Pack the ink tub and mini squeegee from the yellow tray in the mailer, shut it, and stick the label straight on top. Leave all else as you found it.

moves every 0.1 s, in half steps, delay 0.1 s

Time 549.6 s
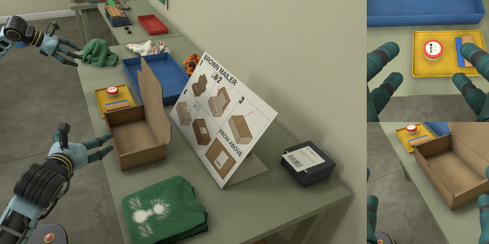C540 R439628379506537593600505492112t519434631i519566631m481566631r481434631e393657288 L394630502573562529537500407065t519542631i519460632m481460632r481540632e291641489

R532496492480540507500 L562542472495500512500
R531496490480540507500e527468488 L559540474495500512500e541414540
R532496492480540507500 L557538476495498512500e566476524
R532496492480540507500 L559538474495498510500e591536506
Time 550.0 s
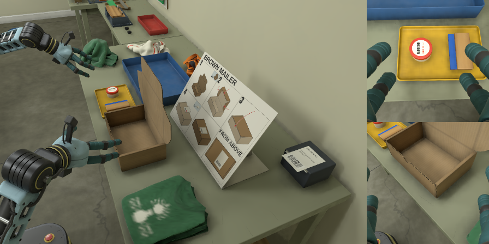C540 R445628378525549584594507468112t519434631i519566631m481566631r481434631e397651285 L405638498567569528538500408073t519545631i519455631m481455631r481545631e296626497

R532496492480540507500 L566536466495500510500e604562495
R534494492480542507500 L570536462495500510500
R534494492480542507500 L570536460497500512500
R534494492480542507500 L570536462497500512500
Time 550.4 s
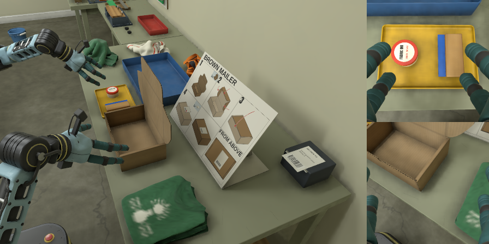C540 R452627377541560569583506445112t519434631i519566631m481566631r481434631e404645285 L416645493562574526539499408073t519545631i519455631m481455631r481545631e312633498

R534496492478542507500 L568536462497500510500
R532496494478540507500 L566536464497500510500
R522496495484530505500 L548526473497500508500
R510496497
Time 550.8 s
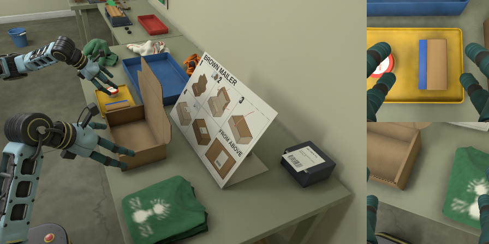C540 R458627375553569549567501426112t519434631i519566631m481566631r481434631e413638290 L428652487556579524540500408073t519545631i519455631m481455631r481545631e329640493

hold
R498498498500502500500 L498498496
hold
R498500500
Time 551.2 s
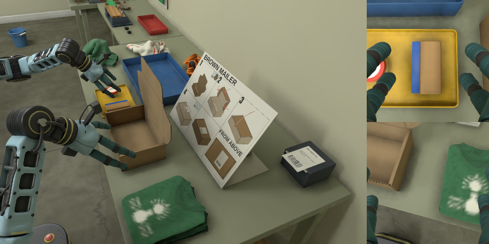C540 R459627375555571545563500423112t519434631i519566631m481566631r481434631e416637293 L430653485555580524540500408073t519545631i519455631m481455631r481545631e333641492

hold
L502512502
L510542507
L519572511
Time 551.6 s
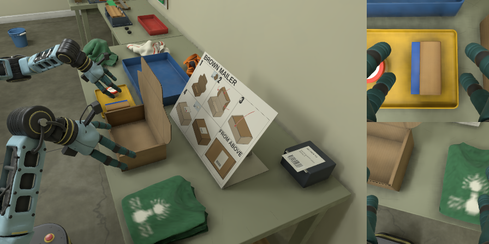C540 R459627375555571545563500423112t519434631i519566631m481566631r481434631e416637293 L431654486555580524539500408073t519545631i519455631m481455631r481545631e333641491

L521586511
L519586509
L510576505
L504558502e492512495
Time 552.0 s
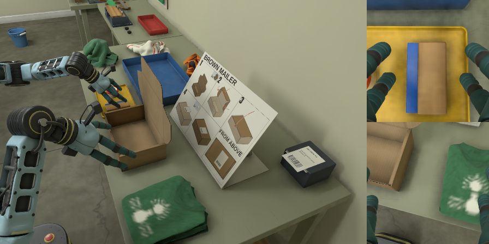C540 R459627375555571545563500423112t519434631i519566631m481566631r481434631e416637293 L435669488555580524540500408073t519545631i519455631m481455631r481545631e332645489

L498534500
hold
hold
L498500498
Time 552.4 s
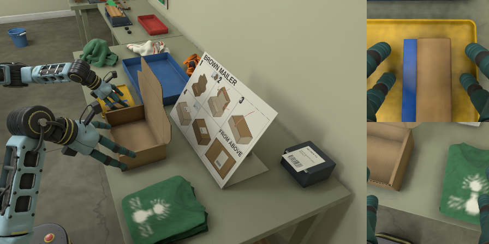C540 R459627375555571545563500423112t519434631i519566631m481566631r481434631e416637293 L435674488555580524540500408073t519545631i519455631m481455631r481545631e331647489

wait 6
Lt500491500i500509500m500509500r500491500
Lt500488500i500511500m500511500r500489500
Lt500488500i500511500m500511500r500489500
Lt500499500i500502500m500502500r500498500
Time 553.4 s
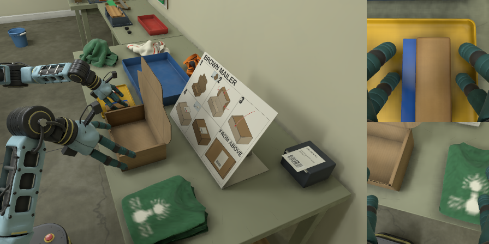C540 R459627375555571545563500423112t519434631i519566631m481566631r481434631e416637293 L435674488555580524539500408057t519536631i519462631m481462631r481538631e331647489

Lt500495499i500508499m500508499r500492499
Lt500490498i500515497m500516497r500484497
Lt500484497i500522495m500523495r500477495
Lt500488498
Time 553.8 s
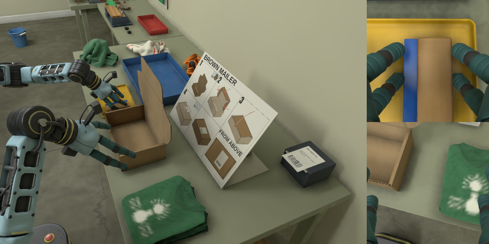C540 R459627375555571545563500423112t519434631i519566631m481566631r481434631e416637293 L435674488555580524539500408039t519528630i519473630m481466631r481534631e331647489

L498488498t500505501i500494501m500503500r500496500
L498460498t500509502i500488503m500504500r500496500
L500428496t500509502m500505500r500495500
L503404492m500506500r500493500
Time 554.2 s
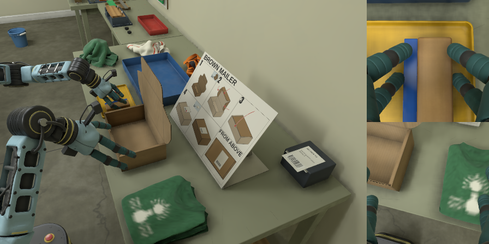C540 R459627375555571545563500423112t519434631i519566631m481566631r481434631e416637293 L435671487555580524540500408037t519528630i519474630m481466631r481535631e331646489

L509396481m500507500r500492500
L516396469m500508499
L525406454500498500500m500509499r500491499
L536430436m500510499r500490499
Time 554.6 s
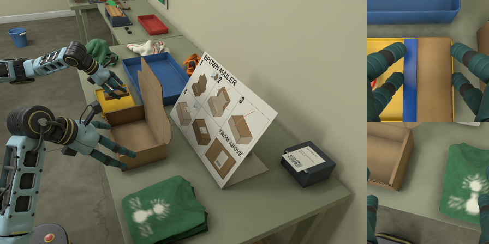C540 R459627375555571545563500423112t519434631i519566631m481566631r481434631e416637293 L437654484555580524539500408043t519530631i519471631m481466632r481534632e338642489

L547454419m500510499e580480463
L556480402m500511498r500489498e581486453
L561494394m500512498r500488498e581488445
L561502390m500513498
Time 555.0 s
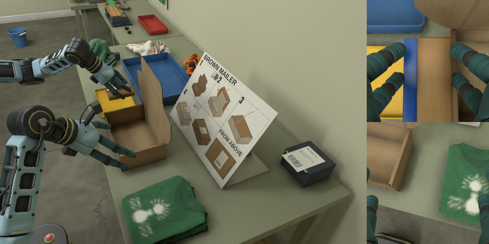C540 R459627375555571545563500422112t519434631i519566631m481566631r481434631e416637293 L446647470554580524540500409043t519530631i519471631m481466632r481534632e351639483

L561502390500498498500m500513498r500487498
L561504390m500514498r500486498
L554504402r500486497
L534502438m500515497r500485497
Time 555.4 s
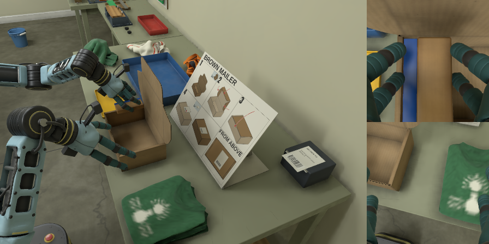C540 R459627375555571545563500422112t519434631i519566631m481566631r481434631e416637293 L457647451554580525541500409043t519530631i519471631m481466632r481534632e365637472

Lm500516497
Lm500517497r500484497
L496498500
Lm500518496r500483496
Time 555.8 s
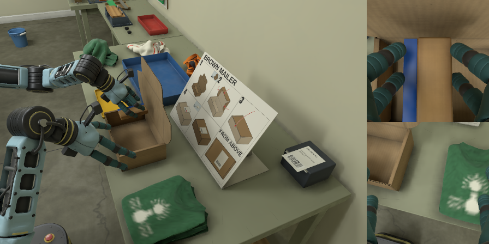C540 R459627375555571545563500423112t519434631i519566631m481566631r481434631e416637293 L460648446555580525541500409043t519530631i519471631m481466632r481533632e369636466

Lm500519496r500482496
hold
Lm500520495r500481495
hold
L498506502m500521495r500480495
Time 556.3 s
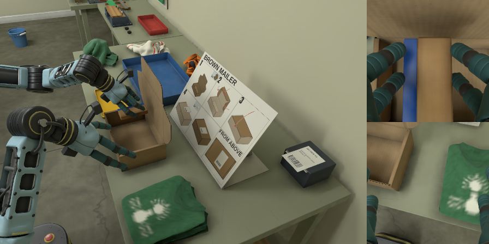C540 R459627375555571545563500423112t519434631i519566631m481566631r481434631e416637293 L460648446555580525541500409043t519530631i519471631m481467631r481533631e369636466

L498534502m500521495r500479495
L498564502m500522495e484524505
L498584502r500478495e478532503
L498592502m500523494e478534501
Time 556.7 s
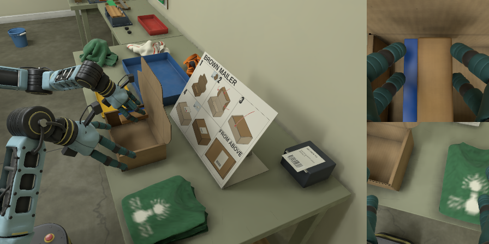C540 R459627375555571545563500423112t519434631i519566631m481566631r481434631e416637293 L461655446555580525541500409043t519530631i519471631m481467631r481533631e368638466

L498588502r500477494e478534497
L496580500m500524494r500476494e482530497
L496566500
L496548500m500525494r500475494
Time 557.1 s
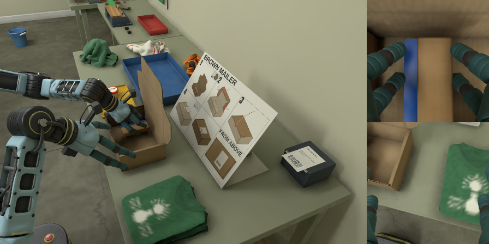C540 R459627375555571545563500423112t519434631i519566631m481566631r481434631e416637293 L461670446555580525541500409043t519530631i519471631m481467631r481533631e364644466

L498528500r500474493
Lm500526493
Lr500473493
Lm500527493
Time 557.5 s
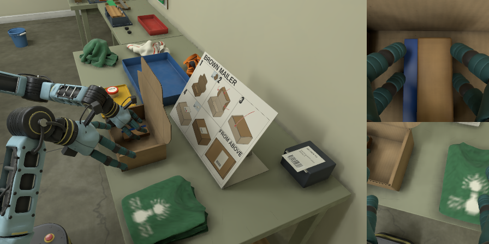C540 R459627375555571545563500423112t519434631i519566631m481566631r481434631e416637293 L461675446555580525541500409043t519530631i519471631m481467631r481533631e363646465

Lr500472493
Lt500502500i500497500m500526493r500473493
Lt500513500i500486500m500515497r500484497
Lm500513497r500486497
Lm500511498r500488498
Lm500510498r500490498
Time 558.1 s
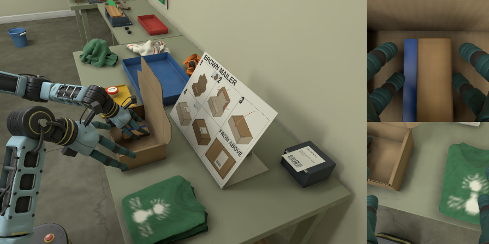C540 R459627375555571545563500423112t519434631i519566631m481566631r481434631e416637293 L461675446555580525541500409064t519541631i519460631m481466631r481533631e363646465

Lm500508499r500492499
Lm500507499r500493499
Lm500505499r500495499
Lm500503499r500497499
Lm500502499r500498499
Lm500501500r500500499
Lm500499500r500501500
L496498500m500498500r500503500
Lm500496500r500504501
Lm500495500r500506500
Lm500494500r500506500
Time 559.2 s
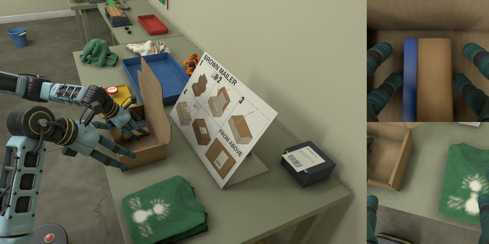C540 R459627375555571545563500423112t519434631i519566631m481566631r481434631e416637293 L461675446555580525541500409069t519543631i519457631m481463631r481537631e363646465

hold
hold
hold
L498488500
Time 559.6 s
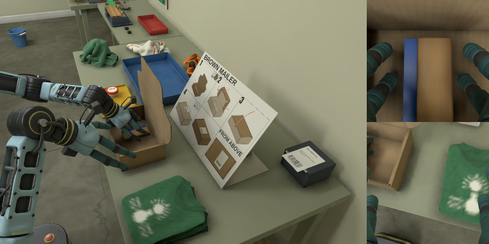C540 R459627375555571545563500423112t519434631i519566631m481566631r481434631e416637293 L461675446555580525541500409069t519543631i519457631m481458631r481542631e363646465

L498470500
L498440500
L498412500
L496394502e524456506
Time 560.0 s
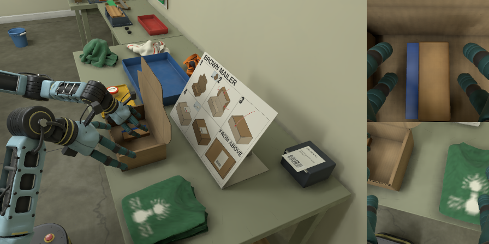C540 R459627375555571545563500423112t519434631i519566631m481566631r481434631e416637293 L461668446555580525541500409069t519543631i519457631m481458631r481542631e364645465

L492388506
L481402523
L469426546
L454454571
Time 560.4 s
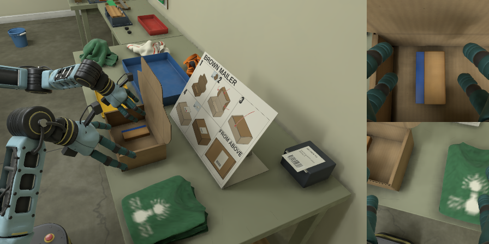C540 R459627375555571545563500423112t519434631i519566631m481566631r481434631e416637293 L459651448555580525541500409069t519543631i519457631m481458631r481542631e367638467

L442478592
L432492604e432508570
L429500609
L429500609
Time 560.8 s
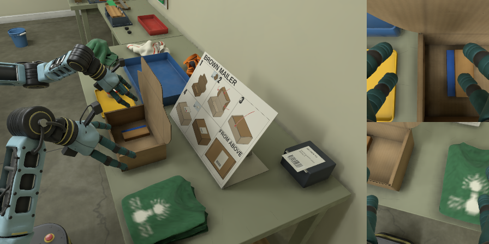C540 R459627375555571545563500423112t519434631i519566631m481566631r481434631e416637293 L449646463555580524541500409069t519543631i519457631m481458631r481542631e359638477

L429502609
L429502609
L429504609e411492550
L431508607
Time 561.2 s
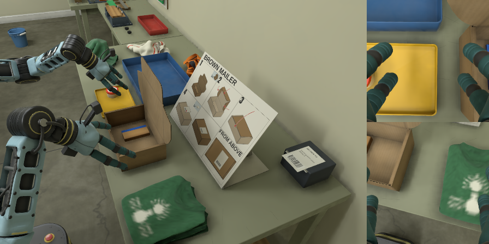C540 R459627375555571545563500423112t519434631i519566631m481566631r481434631e416637293 L437647482555580524541500409069t519543631i519457631m481458631r481542631e345639487

L430514605
L432520602
L432526602
L447522581
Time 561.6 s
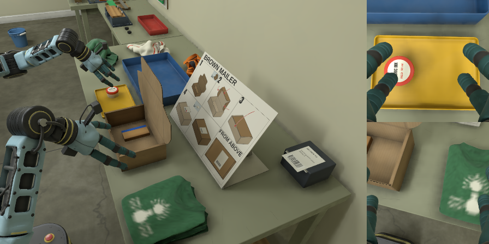C540 R459627375555571545563500423112t519434631i519566631m481566631r481434631e416637293 L426649500555580524541500409069t519543631i519457631m481458631r481542631e328638494

L467514546
hold
L496500502
hold
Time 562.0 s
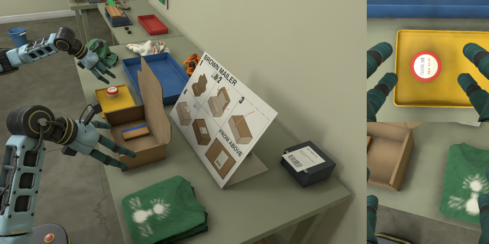C540 R459627375555571545563500423112t519434631i519566631m481566631r481434631e416637293 L420652508555580525541500409069t519543631i519457631m481458631r481542631e319636496

hold
L508532505t500502500i500498500m500497500r500503500
L517562511
L523584513t500502500e505522490
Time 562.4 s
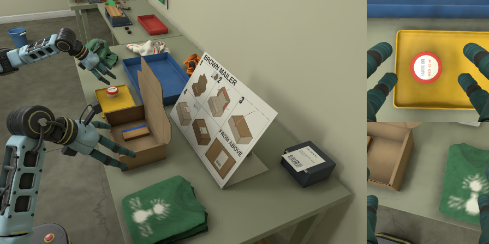C540 R459627375555571545563500423112t519434631i519566631m481566631r481434631e416637293 L421655509555580525541500409071t519543631i519456631m481457631r481543631e319636496

L521582511
L512574505
L504562502
L498540500
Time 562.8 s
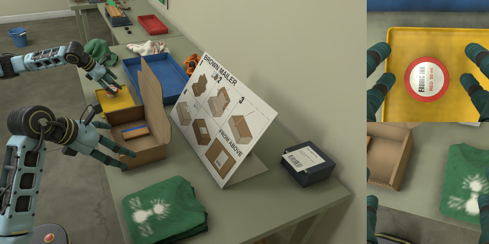C540 R459627375555571545563500423112t519434631i519566631m481566631r481434631e416637293 L425669511555580525541500409073t519545631i519455631m481455631r481545631e320640494

hold
L498506498
hold
hold
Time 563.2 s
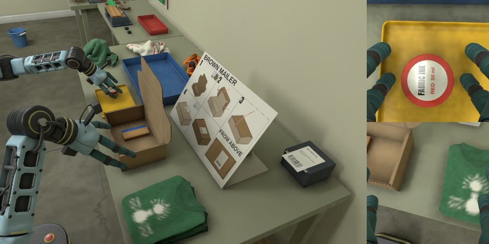C540 R459627375555571545563500423112t519434631i519566631m481566631r481434631e416637293 L425672511555580525541500409073t519545631i519455631m481455631r481545631e319642494

hold
Lt500488500i500512500m500513500r500487500
hold
Lt500488500i500512500m500513500r500487500
Lt500498500i500504500m500504500r500496500
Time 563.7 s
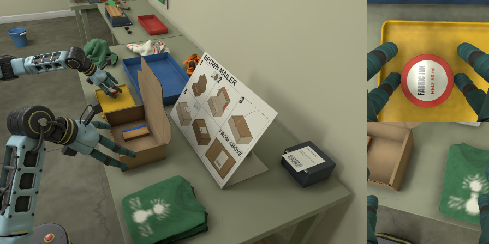C540 R459627375555571545563500423112t519434631i519566631m481566631r481434631e416637293 L425673511555580525541500409054t519535631i519464631m481465631r481536631e319642494

Lt500495499i500509499m500509499r500491499
Lt500492499i500514498m500515498r500485498
Lt500490498i500516497m500517497r500483497
hold
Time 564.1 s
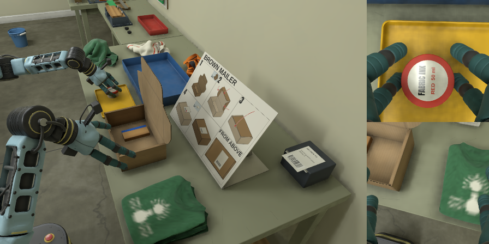C540 R459627375555571545563500423112t519434631i519566631m481566631r481434631e416637293 L425673511555580525541500409037t519528630i519474630m481468631r481532631e319642494

L500482498t500504501i500493501m500503500r500497500
L500452498
L501424492m500504500r500496500
L507408482
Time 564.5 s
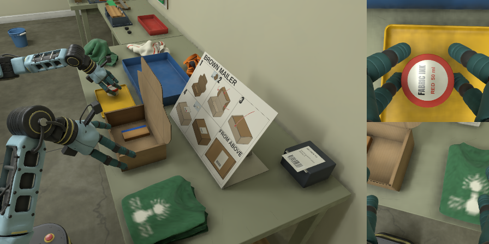C540 R459627375555571545563500423112t519434631i519566631m481566631r481434631e416637293 L425668511555580525541500409039t519529631i519473630m481467631r481533631e320641494

L514402467i500498501m500506500r500494500
L525402450
L532412434m500507499r500493499
L539428421r500493499
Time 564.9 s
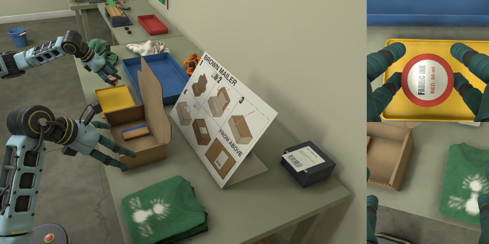C540 R459627375555571545563500423112t519434631i519566631m481566631r481434631e416637293 L428652505555580525541500409043t519530631i519470631m481467632r481533632e326638494

L544452409m500508499r500492499e577492479
L550474399
L553490392m500509499r500492499
L555496388r500491498
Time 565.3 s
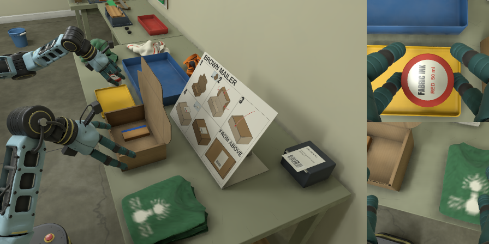C540 R459627375555571545563500422112t519434631i519566631m481566631r481434631e416637293 L436644489555580525541500409044t519530631i519470631m481467632r481533632e339637491

L555500388m500510498
L555500386r500490498
L555500386m500511498e575492443
L555500386m500511498r500489498
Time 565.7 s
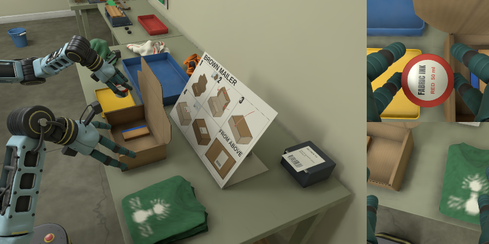C540 R459627375555571545563500422112t519434631i519566631m481566631r481434631e416637293 L446645470554580525542500409044t519530631i519470631m481467631r481532631e353638483

L555502386m500512498
L555502386r500488498
L555502386500502498500
L555502388m500513497e559476420
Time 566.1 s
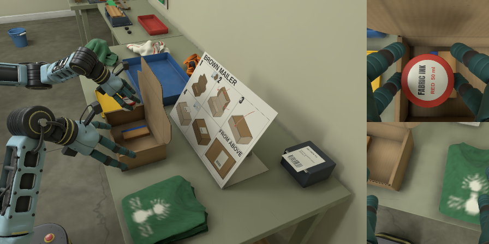C540 R459627375555571545563500422112t519434631i519566631m481566631r481434631e416637293 L457645450554580525542500409044t519530631i519470631m481468631r481532631e366636471

L555500388r500487498e555470416
L555500388m500514497e551466411
L542500409r500486498
L523500444m500514497
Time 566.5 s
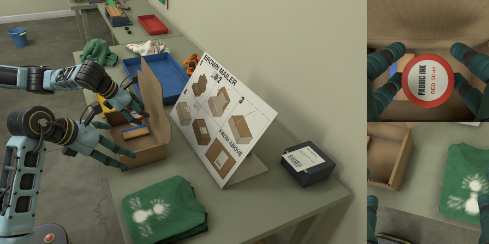C540 R459627375555571545563500422112t519434631i519566631m481566631r481434631e416637293 L467646431554580525541501409044t519530631i519470631m481468631r481532631e376631456

Lm500515497r500485497
hold
Lr500484497
Lm500516497
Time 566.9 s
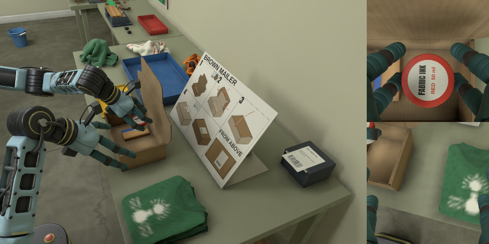C540 R459627375555571545563500423112t519434631i519566631m481566631r481434631e416637293 L469646426555580525541500409044t519530631i519470631m481468631r481532631e378629451

hold
Rt500506500i500494500m500494500r500506500 L498504500r500483497
Rt500512500i500488500m500488500r500512500 L498530502m500517497
Rt500512500 L498560502r500482496
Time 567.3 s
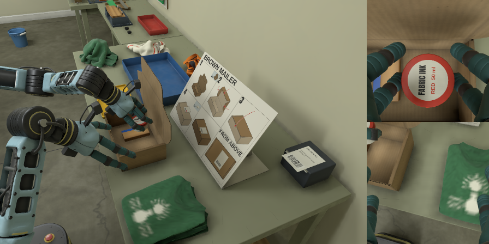C540 R459627375555571545563500423110t519437631i519563631m481563631r481437631e416637293 L469646426555580525541500409044t519530631i519470631m481468631r481532631e378629451

Rt500511500i500489500m500489500r500511500 L496584502
Rt500502501i500496501m500496501r500504501 L496590502m500518496r500482496
Rt500515501i500477501m500477501r500523501 L496588502e484534501
Rt500503500i500497500m500497500r500504500 L496582502m500519496r500481496e486530499
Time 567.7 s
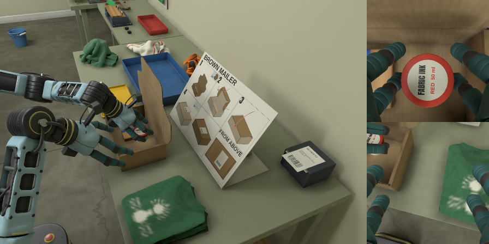C540 R459627375555571545563500423088t519448632i519552632m481552632r481448632e416637293 L469660426555580525541500409044t519530631i519470631m481468631r481532631e376635451

Rt500501499i500499499m500499499r500501499 L496566500e490522499
Rt500504499i500493499m500493499r500507499 L496550500m500520496
Rt500498499i500503499m500503499r500496499 L498528500m500520495r500480495
hold
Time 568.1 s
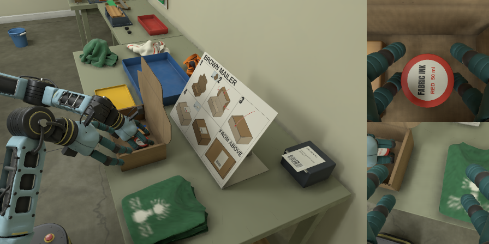C540 R459627375555571545563500423072t519455632i519543632m481543632r481457632e416637293 L469672426555580525541500409044t519530631i519470631m481468631r481532631e374640451

Rr500494499 Lm500521495
hold
Lr500479495
Lm500522495
hold
L496498502m500522494r500478495
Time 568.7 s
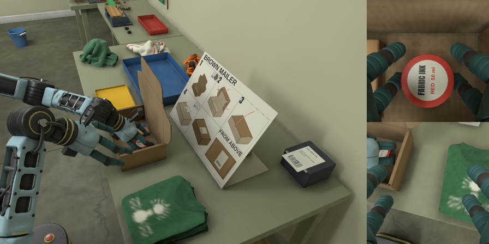C540 R459627375555571545563500423079t519452631i519547631m481547631r481452631e416637293 L469673426555580525541500409044t519530631i519470631m481468631r481532631e373641450

R496498502 Lm500523494
hold
L496496502r500477494
R496498500
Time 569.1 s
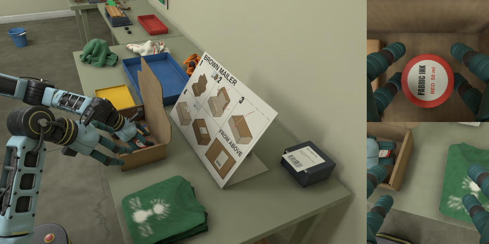C540 R459627375555571545563500423080t519452631i519547631m481547631r481452631e416637293 L469673426555580525541500409044t519530631i519470631m481468631r481532631e373641451

Lm500524494
hold
Lm500524493r500476494
Rt500512500i500489500m500489500r500512500 Lt500512500i500488500m500512497r500488497
Lm500511497r500490498
Rt500511500i500489500m500489500 Lm500509498r500492498
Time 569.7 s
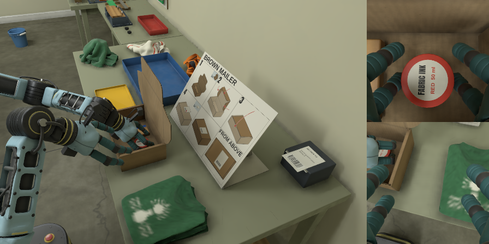C540 R459627375555571545563500423071t519457631i519544631m481544631r481456631e416637293 L469673426555580525541500409053t519535631i519466632m481468631r481532631e373641451

Rt500509500i500486499m500486499r500514499 Lm500507499r500494499
Rt500502500i500497500m500497500r500502500 Lm500505499r500495499
Rt500510499i500486498m500486498r500515498 Lm500503499r500497499
Rt500498500i500503500m500503500r500497500 Lm500502499r500498499
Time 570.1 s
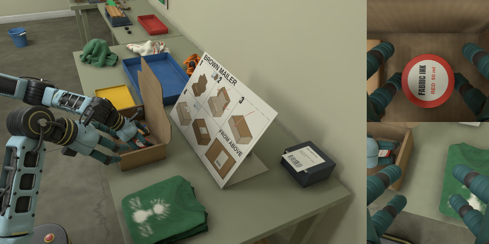C540 R459627375555571545563500423050t519466631i519532631m481532631r481467631e416637293 L469673426555580525541500409067t519542631i519459631m481467631r481533631e373641451

Lm500500499r500500499
Lm500499500r500501500
Lm500497500r500503500
Lm500496501r500504501
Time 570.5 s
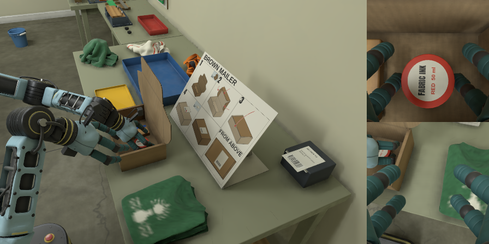C540 R459627375555571545563500423053t519465631i519534631m481534631r481466631e416637293 L469673426555580525541500409067t519542631i519459631m481466630r481534630e373641451

Lm500495501r500505501
Lm500494501r500506501
Lm500495500r500505500
L496490500
